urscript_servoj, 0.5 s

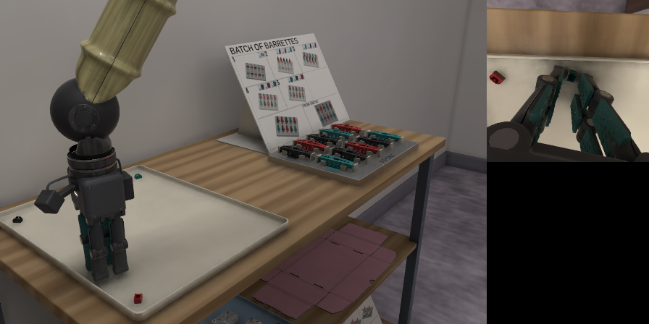R joints 129 -18 27 97 -21 -32 160, 671 159 28, 1 -1 -100, 93 -35 1, 21. Torso joints 597. Base. Camera 157 535 411, 53 -77 -35, -82 -57 -1
servoj([2.2500, -0.3153, 0.4799, 1.6901, -0.3717, -0.5645, 2.7901])
rq_move(207)
set_torso([0.597])
set_base([0.000, 0.000, 0.0000])

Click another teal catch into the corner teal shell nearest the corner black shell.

servoj([2.2414, -0.3070, 0.4873, 1.6907, -0.4027, -0.5616, 2.8136])
set_base([0.000, 0.000, 0.0003])
